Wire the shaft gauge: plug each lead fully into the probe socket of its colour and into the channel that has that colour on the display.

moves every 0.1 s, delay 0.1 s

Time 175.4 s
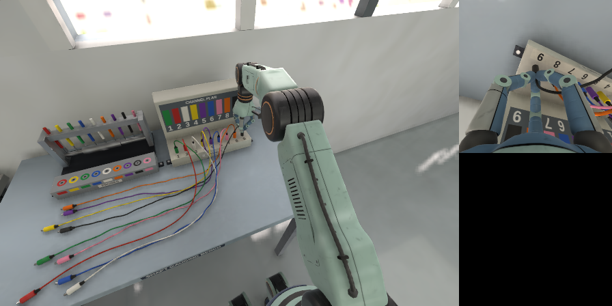C547 R516637414499600501404499473001t500492645i508504645m493504645e532559330

hold
R500506500t500511494i484491490m517490489
R500501500t500501498i494497496m506496495
R500499500t500490501i506504501m493504500
R501496500t500486502i511507502m489507502
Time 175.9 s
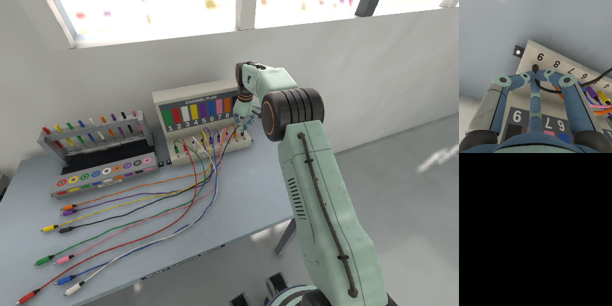C547 R516637414499600500404499473004t500490644i509505645m491504644e532559329

R504488501t500486502i512508502m488508502
R509481502501501498500t500493501i507505501m492505501
R519477503502502493500t500499500i502502500m497502500
R525477500502506490500i499499500m501499500
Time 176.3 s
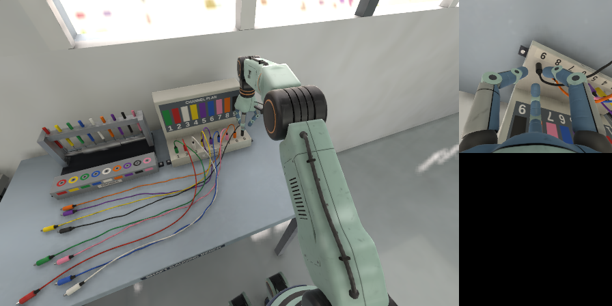C547 R521629415504600502403504475029t500477646i519512646m481511646e533557328

R513482486501519490500t500504498i495496498m506496498
R498488470500531492500t500500501i501500500m499500500
R486494461500537495500t500503499i497498499m503499499
R482496458499538497500t500498501i502501501m498501501
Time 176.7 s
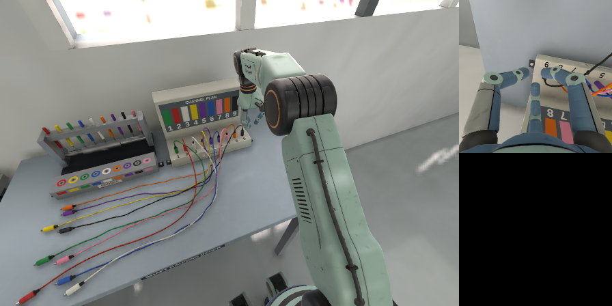C547 R522623404515599499402516515025t500479646i517510646m483510646e531546321

R480498457499538498500t500502499i497498499m503498499
R479498458498538499500t500499501i502501501m498501501
R479498458498538499500t500503499i497499499m503499499
R478499458498539499500t500499501i502501501m498501501
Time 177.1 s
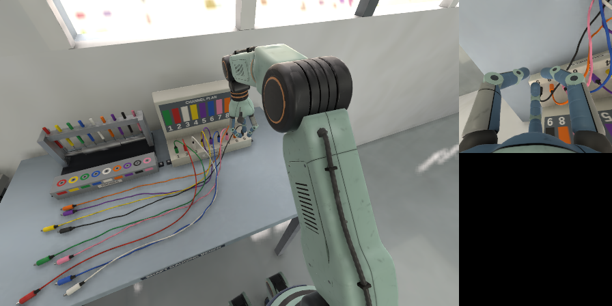C547 R514622385515598489426518565023t500480646i517510646m483510646e528537312

R478498457498539500500t500502499i497498499m503498499
R479498457498539500500t500499501i502501501m498501501
R480498458497538500500t500503499i497498499m503498499
R479498458497538500500t500499501i501501501m498501501
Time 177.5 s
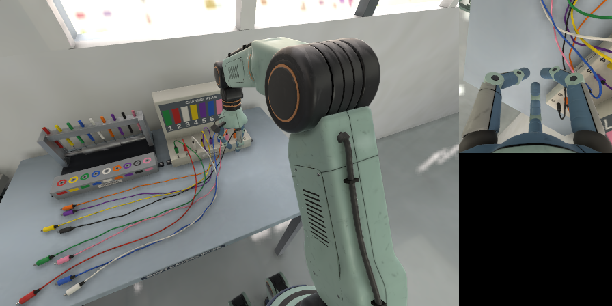C547 R504622366506598480475521595022t500481646i516509646m484509646e528529302

R479498458498538501500t500503499i497498499m503498499
R479498457498539501500t500499501i501501501m498501501
R480498457497539501500t500503499i497498499m503498499
R480498458497538501500t500499501i501501501m499501501
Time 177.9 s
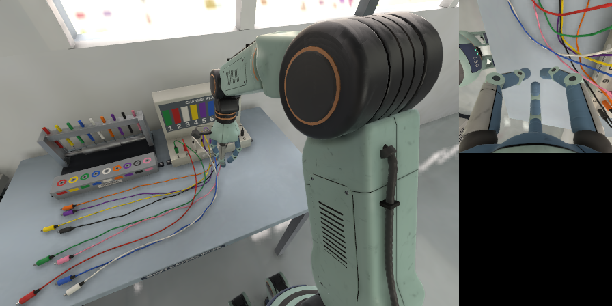C547 R495621347494597478530523593020t500482646i515509646m484509646e530521290

R479497457498538501500
R480497457498538502500t500499501m499501501
R482498461498534502500
R485499469499528501500t500501500
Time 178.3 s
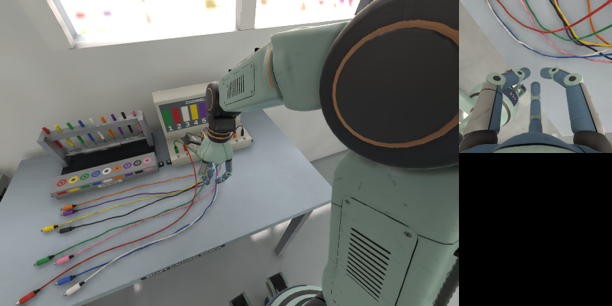C547 R486620329481597483574525563021t500481647i516509646m484509646e535514276

R489499478499520501500
R494499487499512501500
R497499494499506501500
R499500498
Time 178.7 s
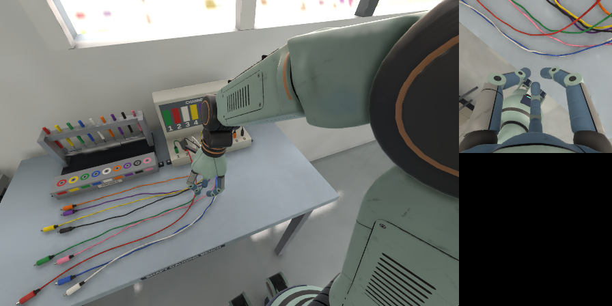C547 R482620323477596487585527545020t500482647i516509646m484509647e537512270

R500500500500500500500
hold
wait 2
B500502500
B500505500
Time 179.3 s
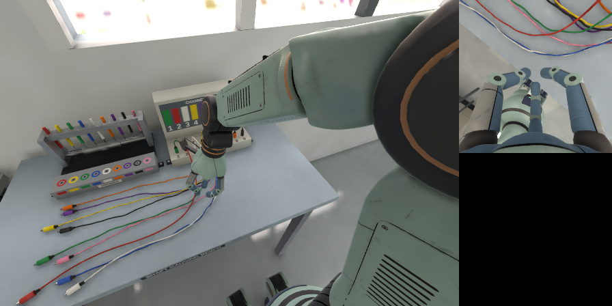C547 R482620323477596487585527545020t500482647i516509646m484509647e537512270

B500508499
B501512498
B501515498
B501518498
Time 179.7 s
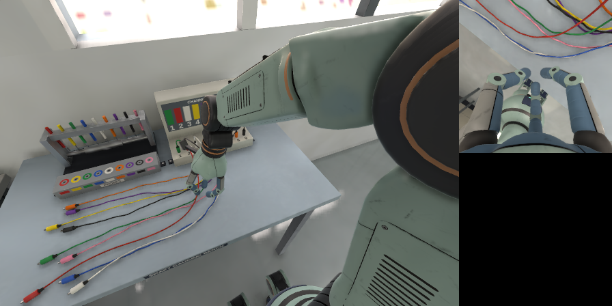C547 R482620323477596487585527545020t500482647i516509646m484509647e536512270

B501521498
B501524498
B501527498
B502529497
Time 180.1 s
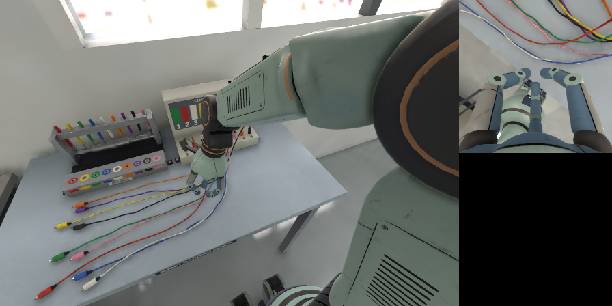C547 R482620323477596487585527545020t500482647i516509646m484509647e536512269

B502531497
B502533497
B502535496
B502536496
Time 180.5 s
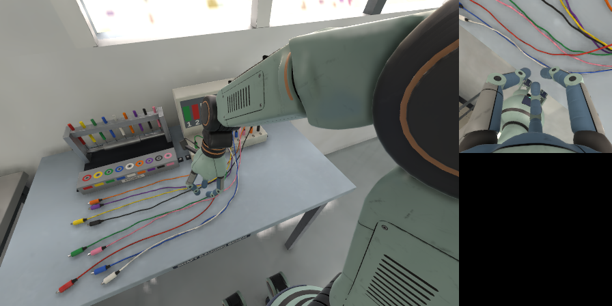C547 R482620323477596487585527545020t500482647i516509646m484509647e536512269

B502537496
B502538496
B502539496
B502540496
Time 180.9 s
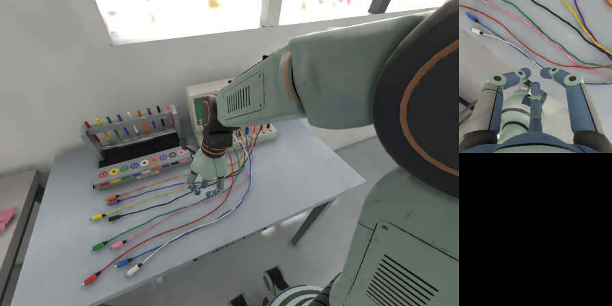C547 R482620323477596487585527545020t500482647i516509646m484509647e535512269

B502539496
B503539496
B503538497
B502537497
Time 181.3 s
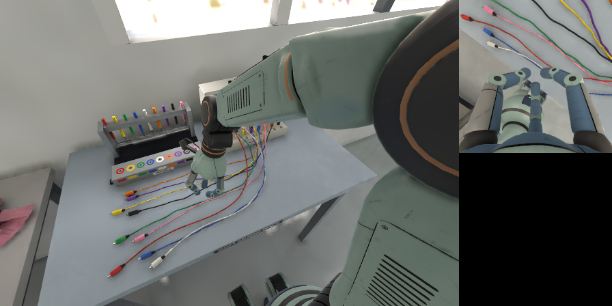C547 R482620323477596487585527545020t500482647i516509646m484509647e535512269

B502535496
B502534496
B502532497
B501530497
